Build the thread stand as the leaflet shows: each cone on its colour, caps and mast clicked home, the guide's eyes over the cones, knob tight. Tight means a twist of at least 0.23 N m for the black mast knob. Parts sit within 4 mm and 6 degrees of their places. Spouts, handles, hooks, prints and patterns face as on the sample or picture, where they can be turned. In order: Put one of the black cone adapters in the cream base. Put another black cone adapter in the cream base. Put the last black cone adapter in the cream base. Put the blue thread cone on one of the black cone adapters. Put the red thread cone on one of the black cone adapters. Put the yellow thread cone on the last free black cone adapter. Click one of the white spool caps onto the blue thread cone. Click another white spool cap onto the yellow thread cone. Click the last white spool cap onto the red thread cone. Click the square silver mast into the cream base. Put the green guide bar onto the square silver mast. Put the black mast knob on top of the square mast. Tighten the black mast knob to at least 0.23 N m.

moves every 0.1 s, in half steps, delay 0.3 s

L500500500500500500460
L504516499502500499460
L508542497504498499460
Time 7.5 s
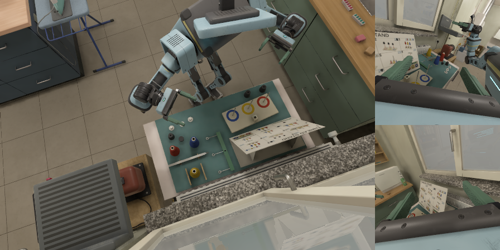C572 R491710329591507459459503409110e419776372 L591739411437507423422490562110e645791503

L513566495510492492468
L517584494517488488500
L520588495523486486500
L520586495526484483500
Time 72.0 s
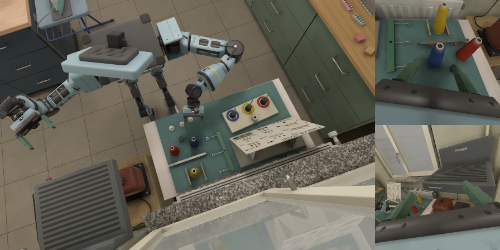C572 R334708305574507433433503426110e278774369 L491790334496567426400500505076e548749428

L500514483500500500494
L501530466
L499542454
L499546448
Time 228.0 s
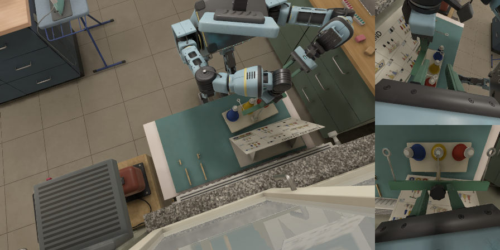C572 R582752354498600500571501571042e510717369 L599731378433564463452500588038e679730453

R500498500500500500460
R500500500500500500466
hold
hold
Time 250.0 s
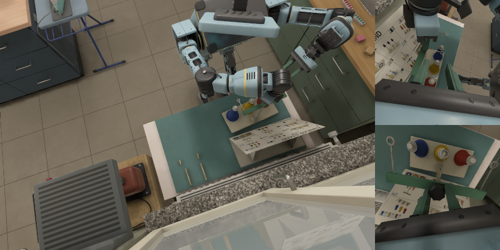C572 R582752354498600501567501574032e510717369 L599731378433564463452500588038e679730453

R500500500500544500500e499488504
R500500500497588499500
R500500500497604499500
R499500498497604499500
R500500500496604499500
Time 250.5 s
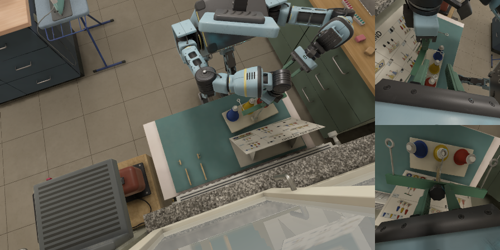C572 R582752354498600501582501557032e509715370 L599731378433564463452500588038e679730453

R499500498496606499500
R499500498496604499500e498480507
R499500498494604500500
R500500500494604502500
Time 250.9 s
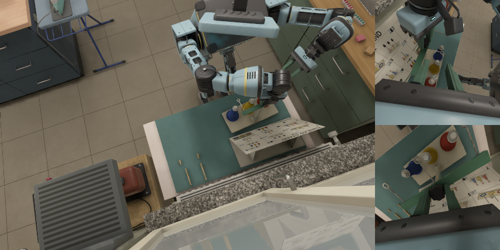C572 R582752354498600502599502483032e509713371 L599731378433564463452500588038e679730453

R501500497496606499500
R501500497496606499500
R499500498494606500500e500478511
R499500498494604500500
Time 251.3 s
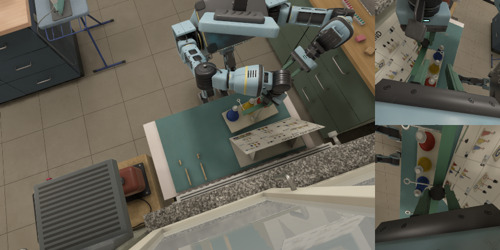C572 R582752354498600502566502425032e509711372 L599731378433564463452500588038e679730453

R501500497494604502500
R501500497494604502500
R499500498492604503500
R499500498492606503500e503474516
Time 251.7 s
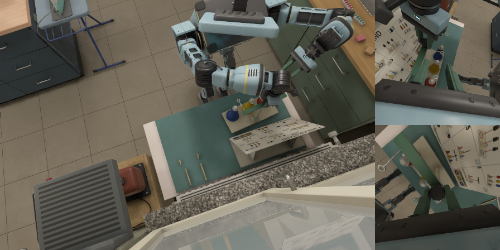C572 R582752355499600503493502400032e508707373 L599731378433564463452500588038e679730453

R499500496493606505500
R499500496493606505500
R499500496493604505500
R499500496494604506500
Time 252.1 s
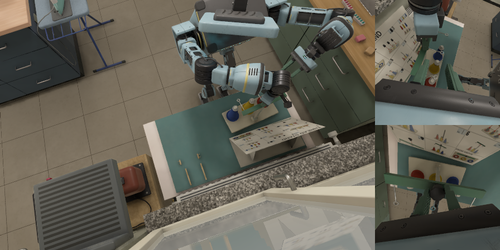C572 R582752355500600503418502442032e508703376 L599731378433564463452500588038e679730453

R499502496496606506500e514474523
R497502497496606506500
R497502499496604506500
R497502499498602505500e512494509
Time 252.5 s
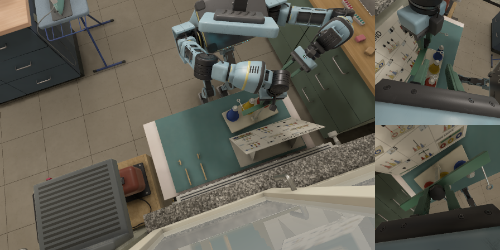C572 R582752355500600502400500507032e508700378 L599731378433564463452500588038e679730453

R497502499498600505500
R497502499499602504500
R497502499499600503510
R497502499499566503500
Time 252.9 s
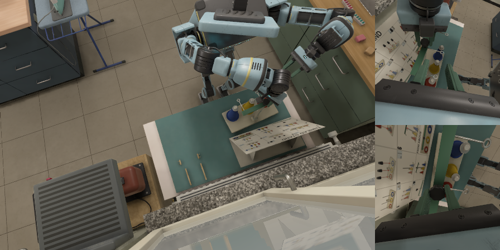C572 R582752354500600501441499581032e510696382 L599731378433564463452500588038e679730453

hold
R500498500501504502500
R500500500501496502500
R501500502501460502500e493520481
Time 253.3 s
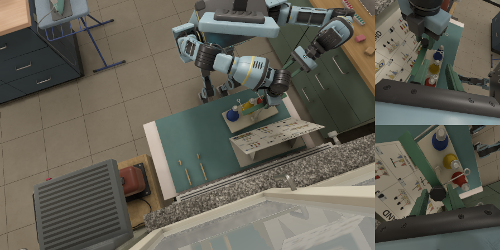C572 R582753354499600500495500600042e511693384 L599731378433564463452500588038e679730453

R501500502502418499500e487536464
R499500498502398499500e486538465
R499500498503396501500
R502500499503396501500
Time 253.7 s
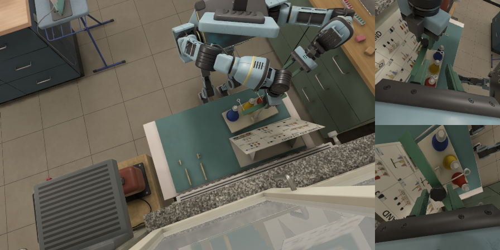C572 R582752355498600501475499597042e510697380 L599731378433564463452500588038e679730453

R503500501502396499500
R500500500502396499500
R500500500503396501500
R500500500503396501500
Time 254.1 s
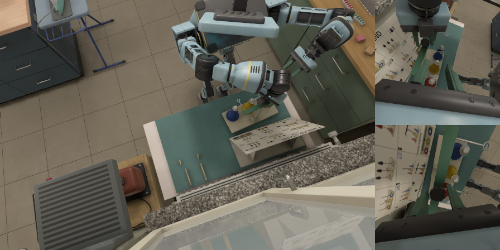C572 R582753354498600501420498559042e509702377 L599731378433564463452500588038e679730453

R500500500503394501500
R500500500503394501500
R500500500502400499500e499502498
R500502500502436499500
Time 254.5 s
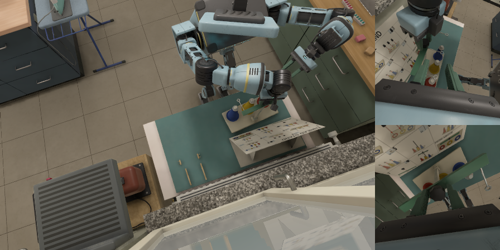C572 R582752354498600501403498476042e509707373 L599731378433564463452500588038e679730453

R500500500500476500500
hold
R500500500500500500460
R500500500500500500460
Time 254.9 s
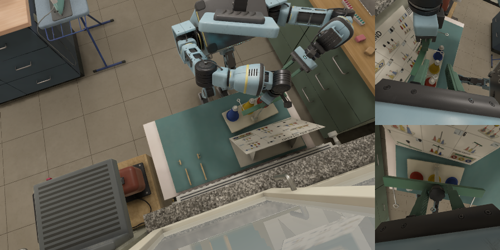C572 R582753354498600501431499427042e509708373 L599731378433564463452500588038e679730453

R500500500500500500465
hold
hold
hold
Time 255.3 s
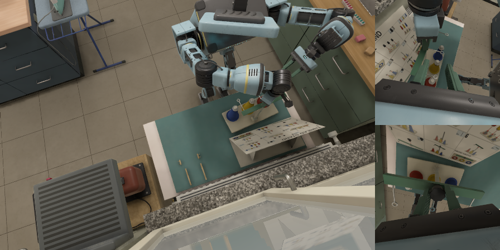C572 R582753354498600501433499426032e509708373 L599731378433564463452500588038e679730453

R498500501498544501500
R498500501497588499500
R500500500497604499500
R500500500496604499500
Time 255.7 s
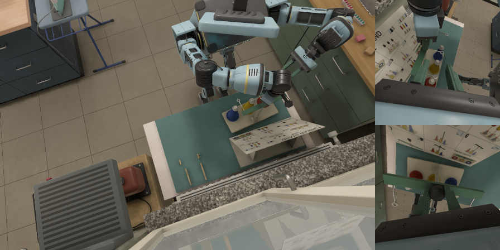C572 R582753354498600501430499429032e509708373 L599731378433564463452500588038e679730453

R500500500496604499500e501476515
R500500500496606499500
R500500500496606501500
R500500500496604501500
